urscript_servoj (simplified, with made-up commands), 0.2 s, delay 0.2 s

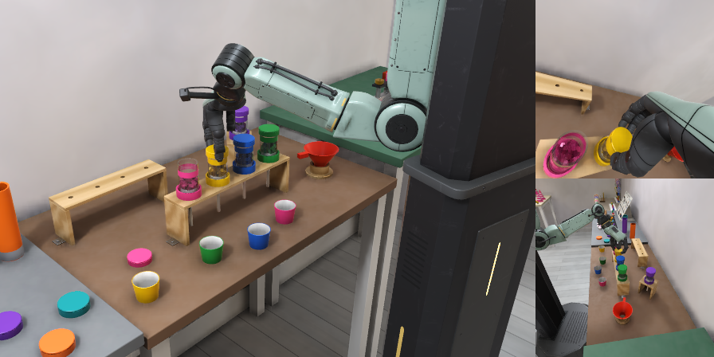R joints -41 -7 115 -32 -88 57, 446 189 194, 1 0 -100, 94 -34 1, 46, tips 19 20 149, 31 84 150, 8 85 150, -13 52 68. Torso joints 825. Camera -603 738 733, 74 -49 -47, -54 -84 2
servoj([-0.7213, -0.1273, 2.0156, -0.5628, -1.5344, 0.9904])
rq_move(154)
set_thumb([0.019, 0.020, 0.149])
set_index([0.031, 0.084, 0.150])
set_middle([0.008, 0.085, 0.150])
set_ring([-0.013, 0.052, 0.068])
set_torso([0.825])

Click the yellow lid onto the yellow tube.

servoj([-0.7204, -0.1254, 2.0237, -0.5604, -1.5467, 0.9818])
rq_move(144)
set_thumb([0.019, 0.017, 0.148])
set_index([0.031, 0.086, 0.150])
set_middle([0.007, 0.087, 0.150])
set_ring([-0.013, 0.051, 0.068])
